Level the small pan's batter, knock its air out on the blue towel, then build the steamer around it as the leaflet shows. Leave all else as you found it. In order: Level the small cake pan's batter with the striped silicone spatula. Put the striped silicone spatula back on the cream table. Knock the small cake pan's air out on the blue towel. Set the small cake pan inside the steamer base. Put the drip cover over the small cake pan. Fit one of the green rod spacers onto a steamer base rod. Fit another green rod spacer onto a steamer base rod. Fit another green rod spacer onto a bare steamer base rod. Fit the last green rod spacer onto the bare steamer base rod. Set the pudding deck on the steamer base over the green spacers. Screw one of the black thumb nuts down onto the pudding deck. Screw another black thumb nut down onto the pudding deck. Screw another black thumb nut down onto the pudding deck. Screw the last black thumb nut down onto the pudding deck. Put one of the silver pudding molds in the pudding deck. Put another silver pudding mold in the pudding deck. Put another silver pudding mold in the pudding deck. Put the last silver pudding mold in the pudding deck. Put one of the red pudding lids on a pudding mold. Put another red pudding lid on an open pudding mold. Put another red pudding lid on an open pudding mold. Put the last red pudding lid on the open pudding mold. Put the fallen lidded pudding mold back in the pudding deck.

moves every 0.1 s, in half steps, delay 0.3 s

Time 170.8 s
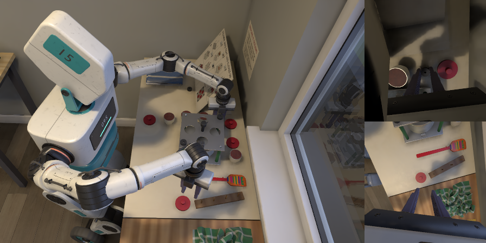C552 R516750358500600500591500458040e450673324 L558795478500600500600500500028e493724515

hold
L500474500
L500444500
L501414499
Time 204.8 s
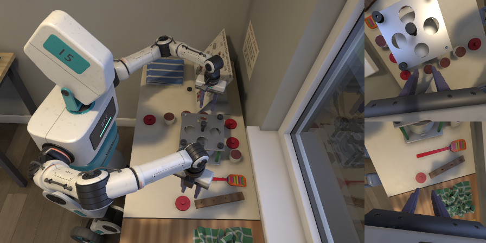C552 R517750358500600500591500458040e450673324 L539756470500600500405500532044e486708524

L472532615500446500500
L474534616501448501500
L475534615501448501500
L475534612500448500500
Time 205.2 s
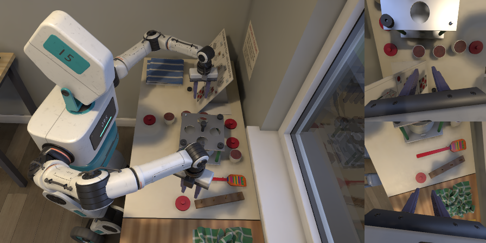C552 R517750358500600500591500458040e450673324 L533764498500600500401500486044e471712539

L477532598500454500500
L482534580500464500500
L488544559501474501500
L491554540503480500500
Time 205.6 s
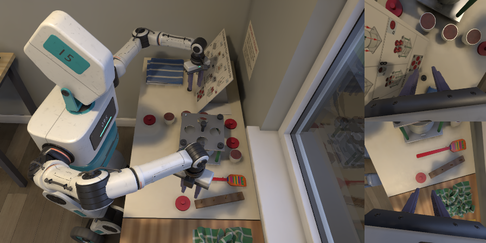C552 R517750358500600500591500458040e450673324 L527772523500600500415500448044e456715547

L494556522501490499500
L498550509500496500500
L500530503
L500510500
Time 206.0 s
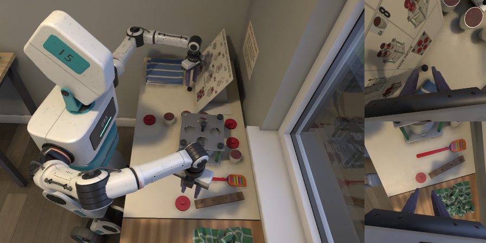C552 R517750358500600500591500458040e450673324 L523782537499600500428500431044e449715550

hold
hold
L501512499
L499526499
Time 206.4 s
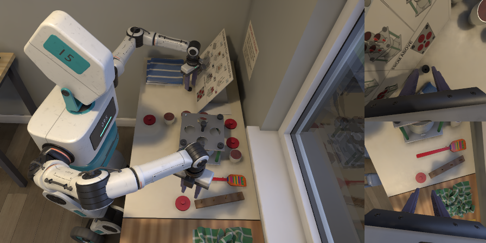C552 R517750358500600500591500458040e450673324 L523789538499600500429499429044e449716550

L496530499
L499526499
L499514499
hold
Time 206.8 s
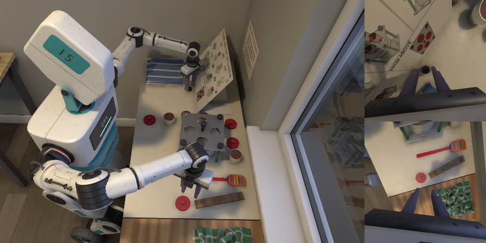C552 R517750358500600500591500458040e450673324 L523790538500600500429500429044e449716550

L500500500
L501500501501500499460
L500500500501500499460
L500500500500500500460
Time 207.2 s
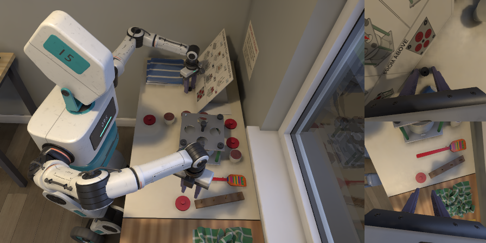C552 R517750358500600500591500458040e450673324 L522795538499600500429499429044e449716550

hold
L500500500
L500500500500500500461
hold
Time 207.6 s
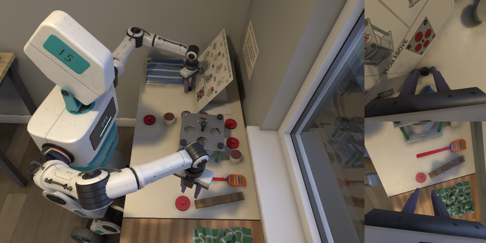C552 R517750358500600500591500458040e450673324 L522795538500600501429500429044e449716550

L500500500
hold
hold
hold
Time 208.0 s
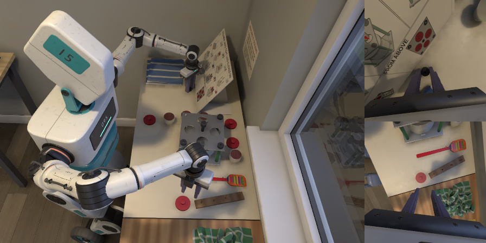C552 R517750358500600500591500458040e450673324 L522795538500600500429500429028e449716550

hold
L500472497500498500500
L498444487500494500500
L493434451500480500500
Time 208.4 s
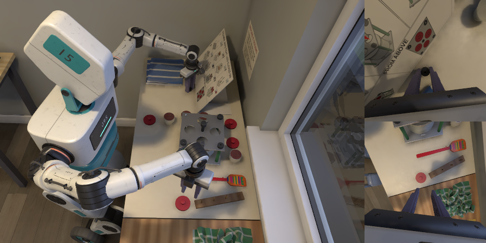C552 R517750358500600500591500458040e450673324 L522795538500600500429500429028e449716550

L491438411500466500500
L489444390499458501500
L487448386499456501500
L487448383499454501500
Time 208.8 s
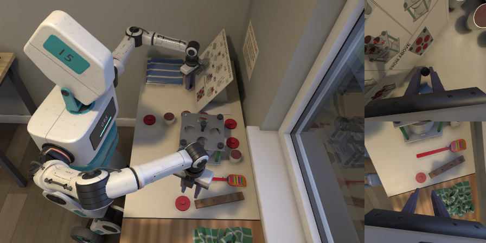C552 R516750358500600500591500458040e450673324 L522785533500600500435500424028e448715550

L487448383499454501500
Re501500501 L487448383499454501500e559486470
L485448385499454501500
L487446386499454501500
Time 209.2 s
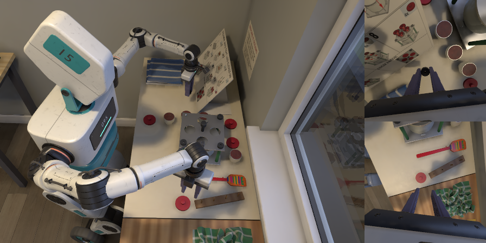C552 R517750358500600500591500458040e450673324 L519773509500600501462501407028e455715547

L487448386497454500500
L487450389499456499500
L488458400499460501500e559472443
L492486431499472501500
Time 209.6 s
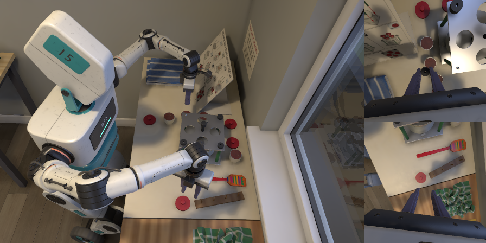C552 R517750358500600500591500458040e450673325 L517762484500600501496501400028e470712540

L497516462497484500500
L498520487
L500508497
L500500500500500500500
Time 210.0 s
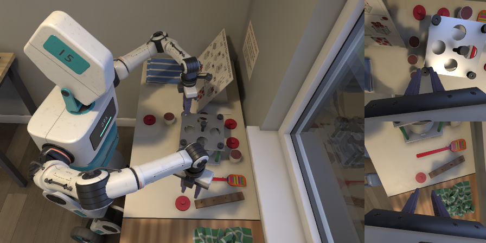C552 R517750358500600500591500458040e450673325 L514754463500600501523501403028e483707528

hold
L501502501
L501504501
L500508500
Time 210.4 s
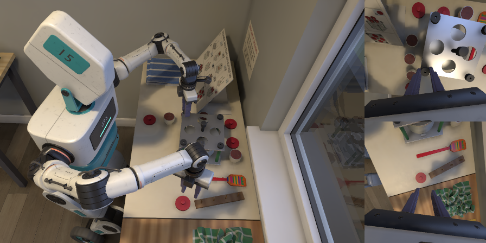C552 R517750358500600500591500458040e450673325 L514756461500600500526500403028e483708527

L500510500
L500510500
L500510500
L500510500
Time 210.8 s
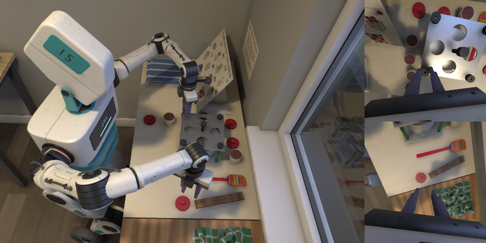C552 R517750358500600500591500458040e450673324 L514757461500600500526500403028e483708528

hold
L501502499
hold
hold
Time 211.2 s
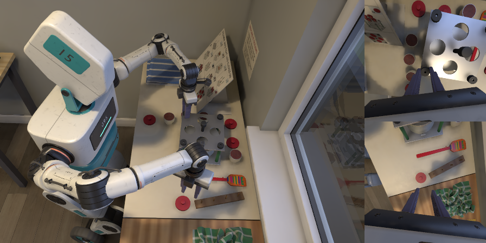C552 R517750358500600500591500458040e450673324 L514759462500600500526500403028e483709528

L501502499500546500500
L501502499500592500500
L501502499500610500500
L501502499500612500500e500498500
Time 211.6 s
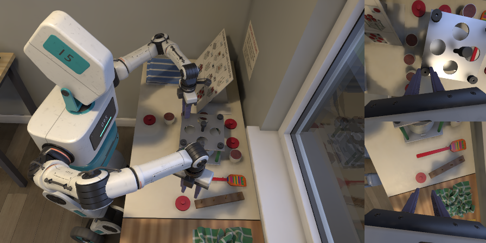C552 R516750358500600500591500458040e450673325 L514759462500600500526500403028e483709528

L501502499500612500500
L501502499500614500500
L501502499499614499500
L501502499499612499500
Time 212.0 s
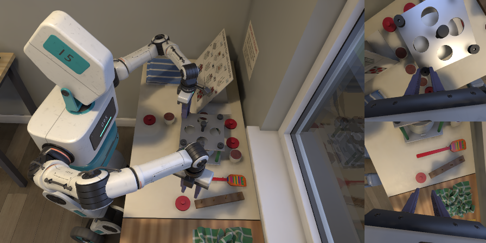C552 R516750358500600500591500458040e450673325 L514759462500600500454500411028e483709528

L500502497500612500500e501502499
L500502497500614500500
L500502497500614500500
L500502497500612500500
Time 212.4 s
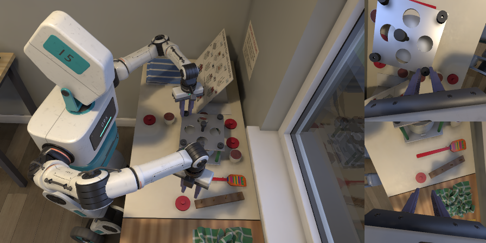C552 R516750358500600500591500458040e450673325 L514759462500600500403500475028e484711528

L500502497500612500500e501502499
L500502497500614500500
L500502497500614500500
L500502497500614500500
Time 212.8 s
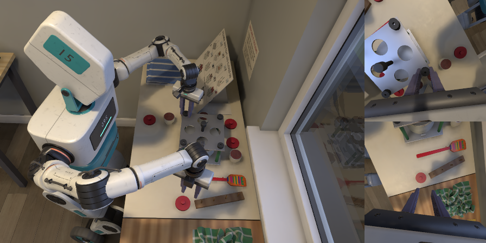C552 R517750358500600500591500458040e450673325 L514759462500600500411500546028e484712527

L499502499500614500500e499500501
L499502499500612500510
L499502499500612500507
L499502499500598500500
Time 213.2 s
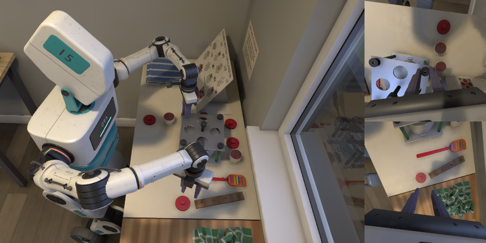C552 R517750358500600500591500458040e450673325 L514759462500600500485500599028e484713527

L499502499500520500500
L499502499500436500500e499496501
L500500500500396500500
L501498501500388500500
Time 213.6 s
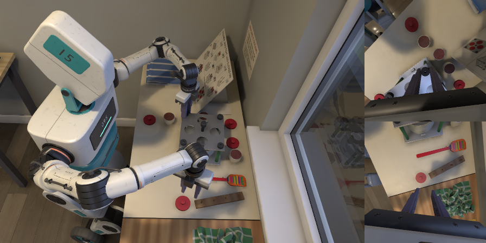C552 R517750358500600500591500458040e450673324 L514759462500600500554500584028e484713527

L501500501500388500500
L500500500500388500500e497492503
L500500500500388500500
L500500500500388500500
